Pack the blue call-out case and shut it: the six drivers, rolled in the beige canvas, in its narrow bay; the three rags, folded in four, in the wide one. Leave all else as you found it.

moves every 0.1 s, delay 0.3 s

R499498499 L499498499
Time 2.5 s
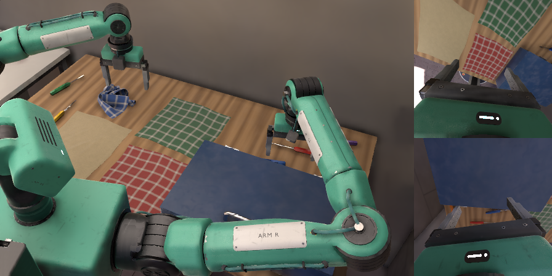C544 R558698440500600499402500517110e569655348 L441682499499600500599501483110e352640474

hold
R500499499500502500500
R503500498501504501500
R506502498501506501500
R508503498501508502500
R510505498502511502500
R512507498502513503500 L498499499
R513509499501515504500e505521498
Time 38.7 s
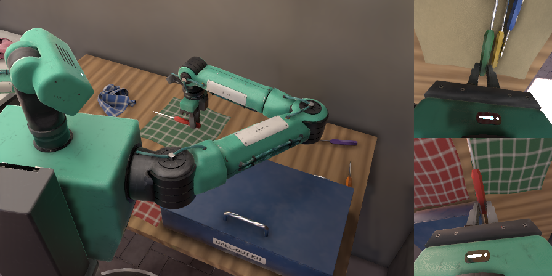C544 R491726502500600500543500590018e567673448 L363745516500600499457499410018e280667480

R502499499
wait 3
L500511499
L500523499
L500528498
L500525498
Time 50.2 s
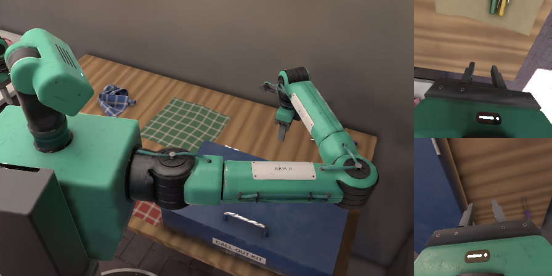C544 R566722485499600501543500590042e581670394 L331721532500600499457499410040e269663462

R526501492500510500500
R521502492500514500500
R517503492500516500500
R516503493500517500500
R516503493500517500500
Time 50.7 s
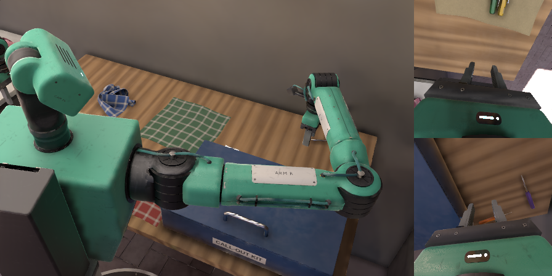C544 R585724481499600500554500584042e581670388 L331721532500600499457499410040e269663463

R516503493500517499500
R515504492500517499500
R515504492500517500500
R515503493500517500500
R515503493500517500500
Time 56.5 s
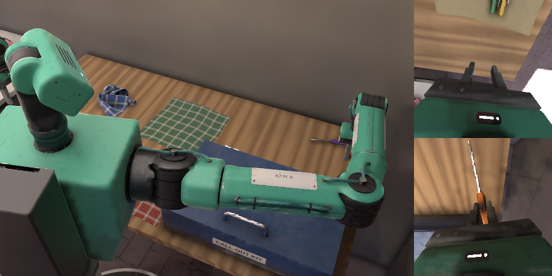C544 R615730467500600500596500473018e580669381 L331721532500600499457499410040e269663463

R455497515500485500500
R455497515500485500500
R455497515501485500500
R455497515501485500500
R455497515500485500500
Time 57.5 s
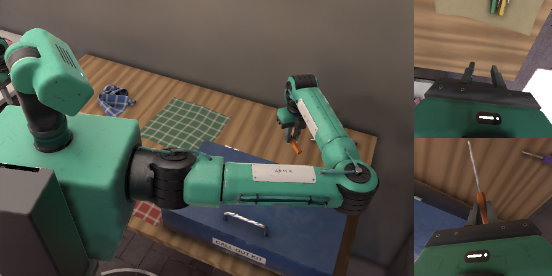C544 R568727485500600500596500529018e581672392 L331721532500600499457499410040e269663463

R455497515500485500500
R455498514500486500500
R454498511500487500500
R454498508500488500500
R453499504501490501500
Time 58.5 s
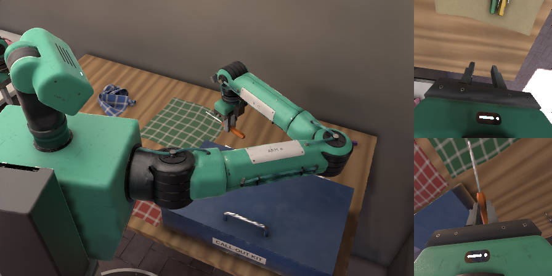C544 R518727498500600501571499570018e577677424 L331721532500600499457499410040e269663462

R453501498500494501500
R453501498500494501500
R453501498500494500500
R453501497500493500500e472504538
R453501497500493500500
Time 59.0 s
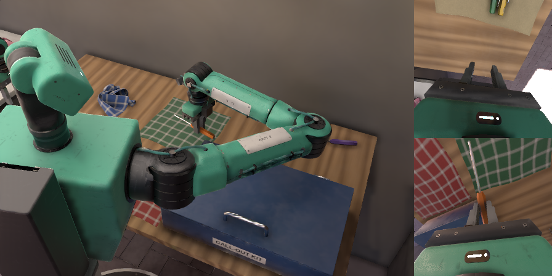C544 R492728498500600501563500578018e569681443 L331721532500600499457499410040e269663462

R453501498500494501500
R453502498500494501500
R454501498500494500500
R454501498500494500500
R453502497500494501500
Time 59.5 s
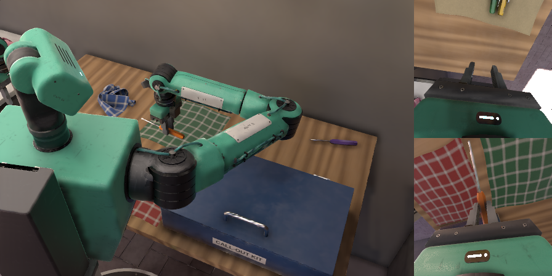C544 R466730498500600500553500585018e554683463 L331721532500600499457499410040e269663462

R453503497501495501500
R454505497501497500500
R455506497
R455507496500499501500
R455508496
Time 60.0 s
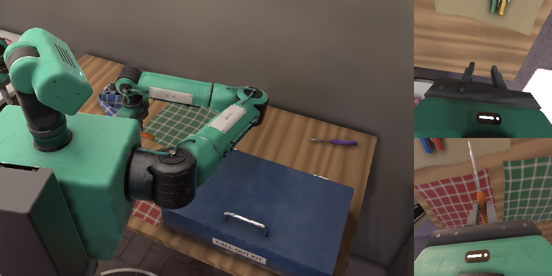C544 R440732498500600500544500590018e533686480 L331721532500600499457499410040e269663462

R455509496
R455508497
R454508496
R455508496
R456508496
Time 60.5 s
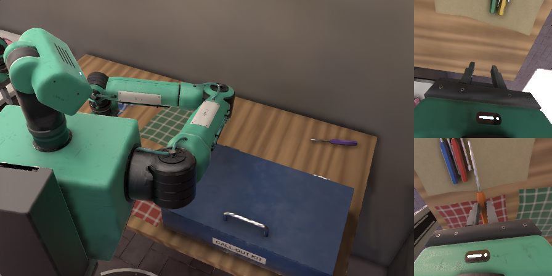C544 R415737497500600500543500590018e509690490 L331721532500600499457499410040e269663462

R461507497
R468506497
R476503498
R483502498
R491500498
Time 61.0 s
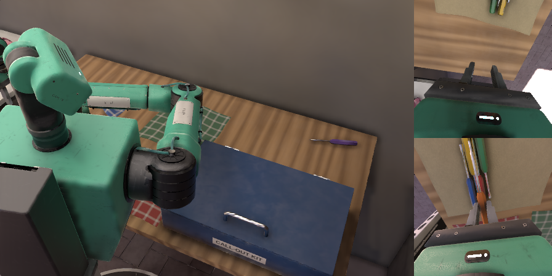C544 R391742496500600500543500590018e486692494 L331721532500600499457499410040e269663462

hold
hold
hold
hold
hold
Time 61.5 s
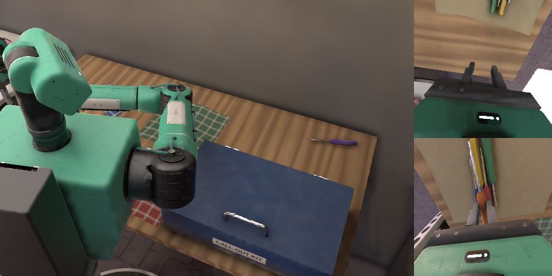C544 R385743496500600501543500590018e478693494 L331721532500600499457499410040e269663463

R502499499
R503499499
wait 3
R501508499500501500500
R501519499
R501523500500501500500
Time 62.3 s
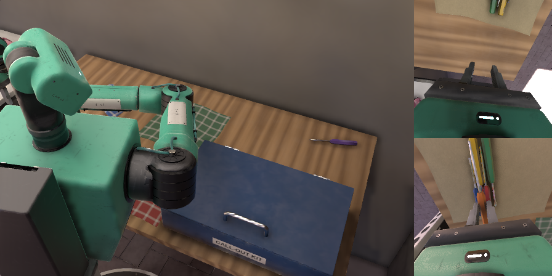C544 R385744496500600500543500590018e478693494 L331721532500600499457499410040e269663463

R501521500
R501512499
R501503499501501500510
R501498499500501500509
R501498499500500500500
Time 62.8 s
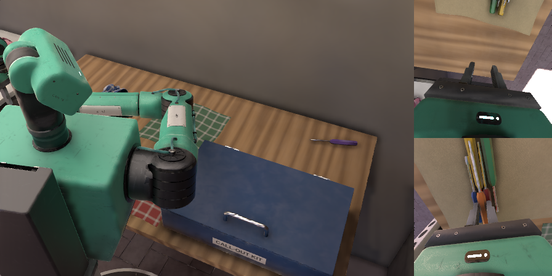C544 R385753496500600500544500590018e478698492 L331721532500600499457499410040e269663463

hold
hold
hold
hold
R500491499
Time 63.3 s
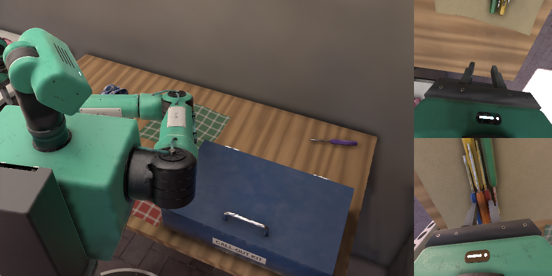C544 R385754496500600500545500590027e478698492 L331721532500600499457499410040e269663463

R501483499500500500503
R502475499
R503471499500501500504
R510469500500503500500
R518470501500505500500
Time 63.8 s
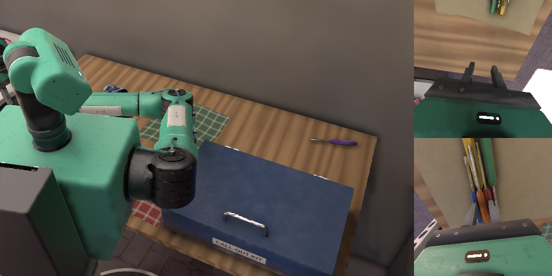C544 R385751496500600501544500590027e478696493 L331721532500600499457499410040e269663463

R529478504500508500500
R538487505500511500500
R544492506500513500500
R547493507500514500503
R547494507500514500500
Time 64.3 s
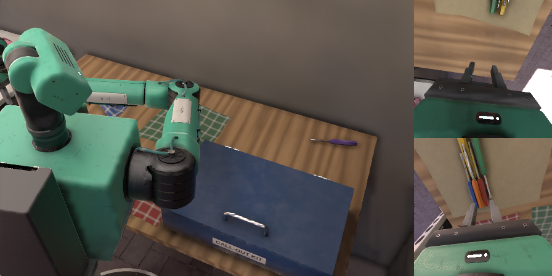C544 R393737497500600501551499586031e485690494 L331721532500600499457499410040e269663463

R547495507500513500500
R547495507500513500500e542505487
R547495507500514500503
R547495507500514500500
R547495506500513500500
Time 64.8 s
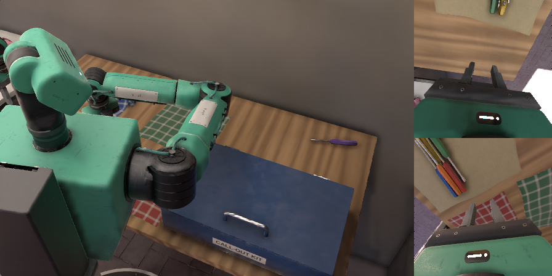C544 R418734501500600501571500570034e509689490 L331721532500600499457499410040e269663462

R547495506499513500500
R547495507500514499500
R547495507500514499500
R546494507500514500504
R546494507500514500500
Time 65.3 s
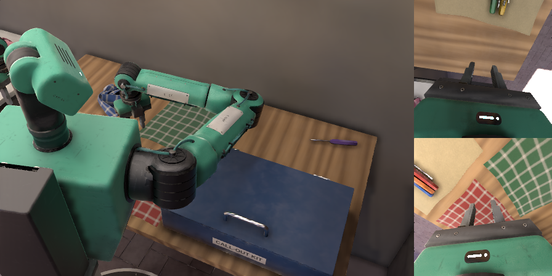C544 R443732505499600500587500550037e532689480 L331721532500600499457499410040e269663462

R547495507500513500504
R547495507500513500500
R546495506500514500500
R545496504500515500500
R545497503500515500500
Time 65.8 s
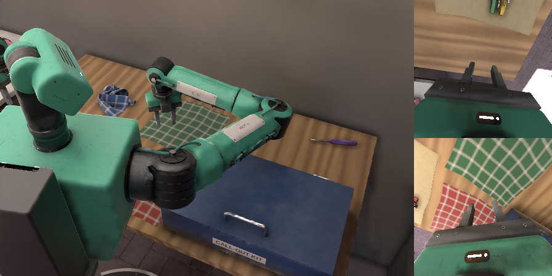C544 R469730509500600500597500525041e550687467 L331721532500600499457499410040e269663462

R544498501500516500500
R543499499500517500500
R542499499500517499500
R542499499500517499500
R542499499500517500500e515495474
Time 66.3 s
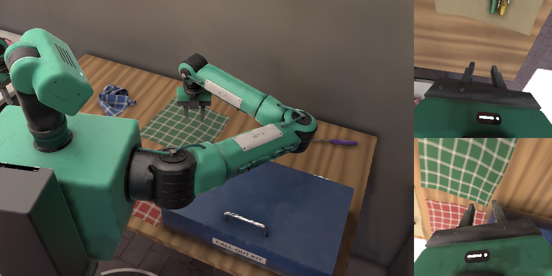C544 R493729511500600500600500497041e564685451 L331721532500600499457499410040e269663462

R542499498500517500500e513493476
R542499499500517500500
R542499499500517500500
R542499499501517500500
R542499499501517500500
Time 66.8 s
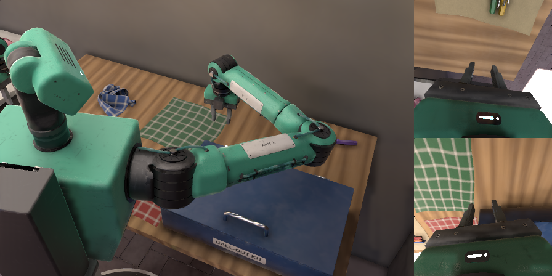C544 R516729510500600500594500465041e572683436 L331721532500600499457499410040e269663462

R542499499500517500500
R542499498500517499500
R542499498500517499500
R541499499500517500500
R542499499500517500500
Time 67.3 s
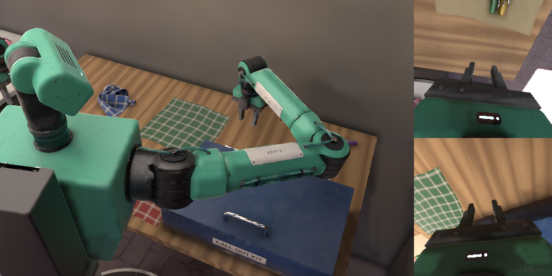C544 R539729510500600500577500437041e577681425 L331721532500600499457499410040e269663462

R542499499500517500500
R542498499500517500500
R541499499500517500500
R541499499500517499500
R542499499501517499500
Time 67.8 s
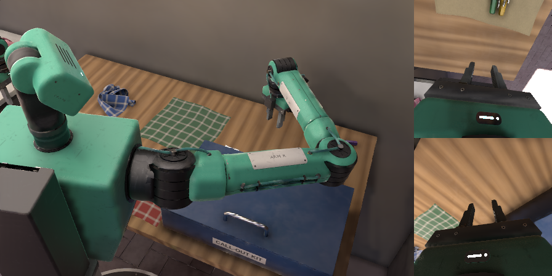C544 R563730509500600500553500415041e579680418 L331721532500600499457499410040e269663462

R542500500501516500500e500497502
R542502501500515500500
R543504504500514499500
R544507506500513499500
R544508507500512500500
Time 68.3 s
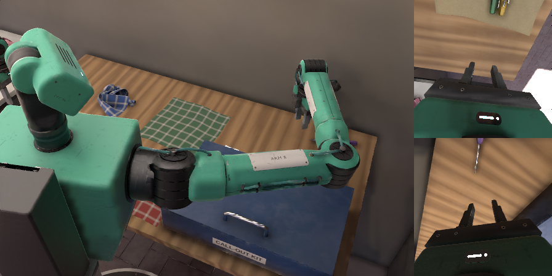C544 R586730508500600500523500403041e579678416 L331721532500600499457499410040e269663462

R543508507500512500500
R538506506501510499500
R532505505501508499500
R524503504500507499500
R516501503500505499500
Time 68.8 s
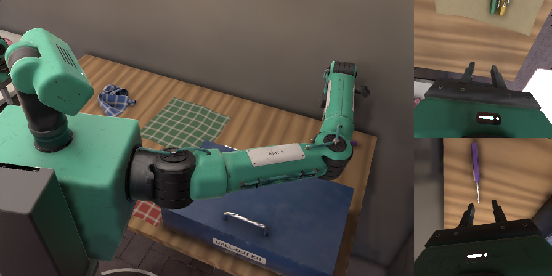C544 R610735511499600499498499400041e577680425 L331721532500600499457499410040e269663462

R508500501
hold
hold
hold
hold
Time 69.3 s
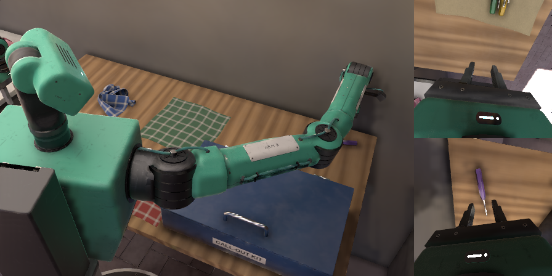C544 R622737513500600499487499401041e573680434 L331721532500600499457499410040e269663462

hold
R498498500
hold
hold
hold
R499505500
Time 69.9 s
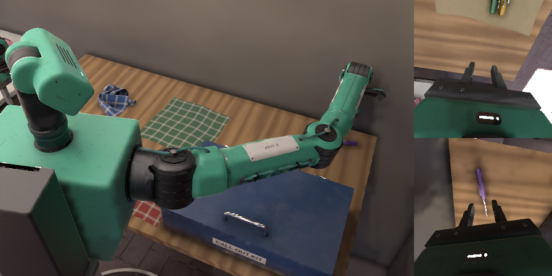C544 R622737513500600500488500401041e573680434 L331721532500600499457499410040e269663462

R499514500500501500500
R499522500
R499526500500501500500
R499528500
R499528500
R499523499
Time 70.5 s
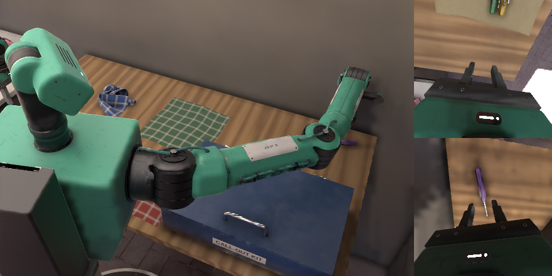C544 R622743514500600499487499401041e573683435 L331721532500600499457499410040e269663462

R499517499
R499508499
R499501499
hold
R499498498500501500467
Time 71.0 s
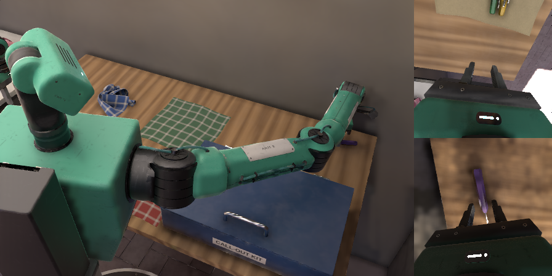C544 R622758514500600499486499401041e571688437 L331721532500600499457499410040e269663462

hold
hold
hold
hold
hold
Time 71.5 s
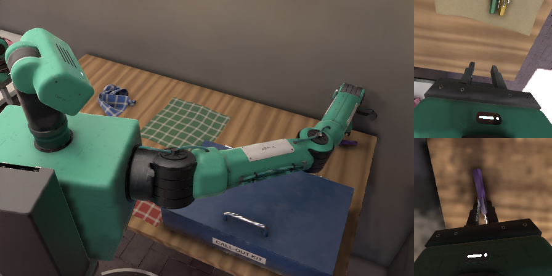C544 R622759514500600499485499401018e571689437 L331721532500600499457499410040e269663462

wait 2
R499490499
R498482500
R496474500
R495469499
R492463499500498500500
R488461499500497500500
R479468499500494500500
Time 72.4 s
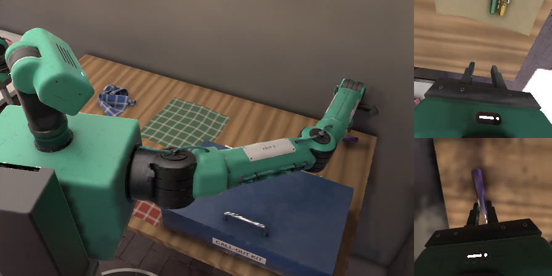C544 R621752514500600499485499401018e572686436 L331721532500600499457499410040e269663462

R470477499500491500500
R462485500500487500500
R456491500500485501500
R454494499500484501500
R453494499500484501500
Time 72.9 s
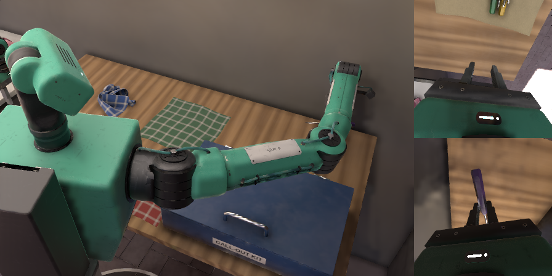C544 R612736514501600500494500400018e575681429 L331721532500600499457499410040e269663462

R453494500500484500500
R453494500500484500500e500499500
R453494500500484501500e500497500
R454494500500484501500e499500503
R454494499500484501500
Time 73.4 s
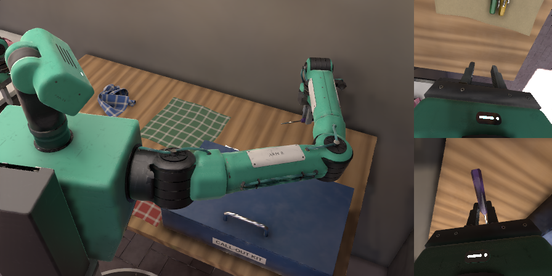C544 R588733515501600500524500403018e577681423 L331721532500600499457499410040e269663462

R453494499500484500500
R453494500500484500500
R454494500500484501500
R454495499500483501500
R454496498500483500500
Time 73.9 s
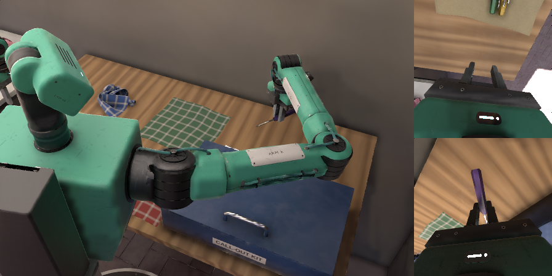C544 R562730516501600500552500415018e577680424 L331721532500600499457499410040e269663462

R455497497500484500500
R456497497500484500500
R456498497500483500500e491502520
R456499496500483500500e490502521
R456499496500483501500e489505521
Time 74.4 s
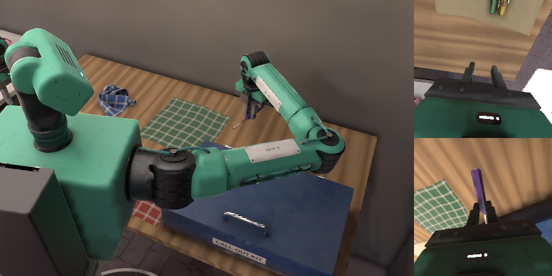C544 R537729516500600500576500435018e574682431 L331721532500600499457499410040e269663462

R456499496500483501500e488505522
R456499496500484500500
R456499496500484500500
R456499496500483500500
R456499496500483500500
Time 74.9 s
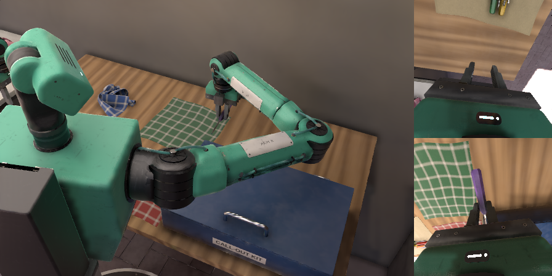C544 R513729515500600500593500463018e569683442 L331721532500600499457499410040e269663462

R456499496500483501500
R456499496500483501500
R457499496500484500500
R457499496500484500500
R456499496501483500500
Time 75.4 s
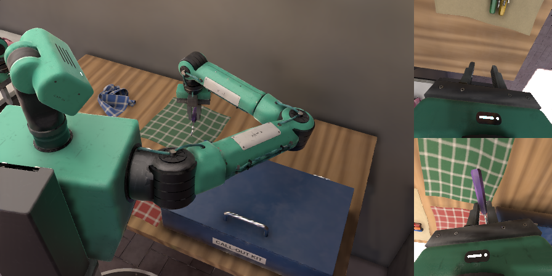C544 R488729514500600500600500494018e560686456 L331721532500600499457499410040e269663462

R456498496501483500500
R457498496500483500500
R457499496500483501500
R457500495500483501500
R457500495500484500500
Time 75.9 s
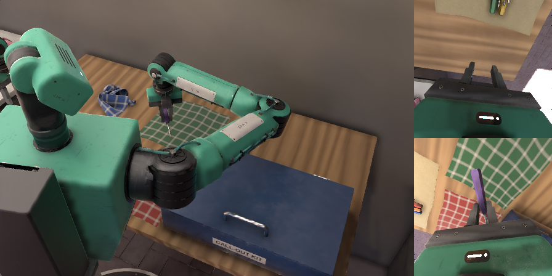C544 R464729513500600500597500525018e546687471 L331721532500600499457499410040e269663462

R456501495500485500500
R456502496500486500500
R456504495501487501500
R456505495501488501500
R456506495500489500500
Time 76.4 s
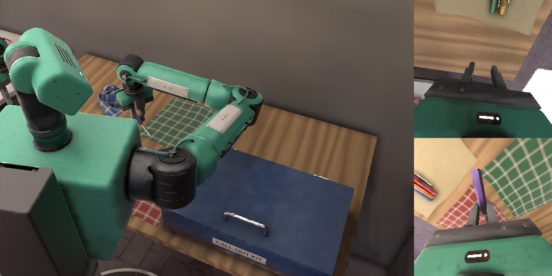C544 R440730511500600499584500554018e527688483 L331721532500600499457499410040e269663462

R456507495500490500500
R456508494500490501500
R456507494501490501500
R456506494501490500500
R456507494500490500500
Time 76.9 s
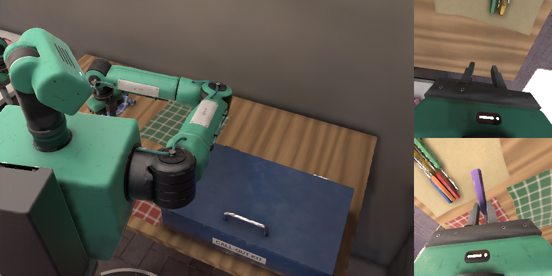C544 R415734510500600499570500571018e505689492 L331721532500600499457499410040e269663462

R456507495500489501500
R457507495500490501500
R462506495501491501500
R468504495501492500500
R476503496500494500500
